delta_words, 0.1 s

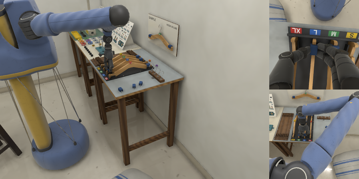R -242 779 1550, -4 100 -1, -46 -1 89, 16, tips 0 -20 176, 15 19 177, -15 18 177. Base. Camera 1651, -2 54 84, 100 4 0

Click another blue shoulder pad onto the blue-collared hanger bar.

R left 2 down 7 near 1 tipaway 1 tipright 2 close 15t500516493i500487495m500485494 B500500500
